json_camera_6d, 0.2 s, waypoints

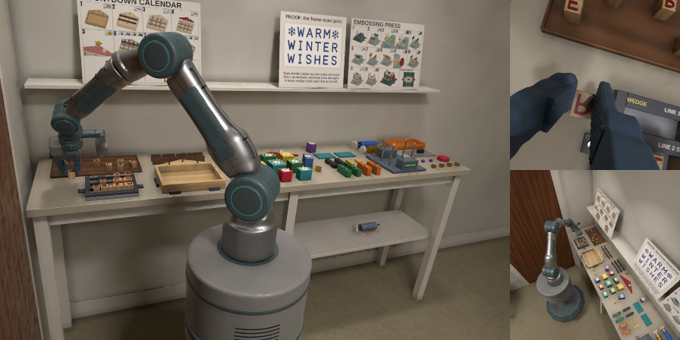R -601 -2 1297, -26 60 75, 92 -7 37, 19. Base. Camera 609, 9 -92 -38
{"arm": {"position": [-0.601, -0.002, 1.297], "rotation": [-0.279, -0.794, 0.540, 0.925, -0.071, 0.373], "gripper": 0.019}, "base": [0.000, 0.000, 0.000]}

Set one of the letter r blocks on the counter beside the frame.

{"arm": {"position": [-0.602, 0.001, 1.296], "rotation": [-0.280, -0.793, 0.542, 0.924, -0.070, 0.375], "gripper": 0.015}, "base": [0.000, 0.000, 0.000]}
